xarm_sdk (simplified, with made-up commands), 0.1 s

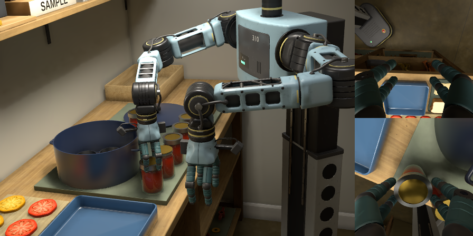R 475 10 117, 0 -1 -100, -15 -99 1, 64, tips 19 -40 131, 19 40 131, -19 39 131, -19 -40 131. L 452 386 209, 0 0 -100, 58 81 0, 64, tips 19 40 131, 19 -40 131, -19 -40 131, -19 40 131. Base. Camera 812 1292 777, -30 -88 -37, -94 34 -6
right.set_servo_cartesian([474.6, 10.3, 117.2, 179.5, -0.2, -8.5])
right.set_gripper_position(484)
right.move_thumb(18.9, -39.9, 131.2)
right.move_index(18.6, 40.0, 131.0)
right.move_middle(-18.6, 39.4, 130.6)
right.move_ring(-18.6, -39.7, 130.8)
left.set_servo_cartesian([452.5, 386.3, 209.0, -179.8, 0.0, 144.6])
left.set_gripper_position(483)
left.move_thumb(18.5, 40.1, 131.2)
left.move_index(18.6, -39.7, 130.9)
left.move_middle(-18.6, -40.4, 131.1)
left.move_ring(-18.6, 39.6, 131.0)
base.move(0.0, 0.0, 0.0)

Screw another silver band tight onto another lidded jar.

right.set_servo_cartesian([474.7, 10.6, 117.3, 179.5, -0.2, -8.5])
right.set_gripper_position(386)
right.move_thumb(18.9, -27.9, 131.2)
right.move_index(18.6, 28.0, 131.0)
right.move_middle(-18.6, 28.4, 130.6)
right.move_ring(-18.6, -27.7, 130.8)
left.set_servo_cartesian([452.5, 386.3, 208.9, -179.8, 0.0, 144.6])
left.move_thumb(18.5, 40.0, 131.2)
left.move_index(18.6, -39.8, 130.5)
left.move_middle(-18.6, -40.7, 131.1)
left.move_ring(-18.6, 39.9, 131.0)
base.move(-0.1, -0.2, 0.0)
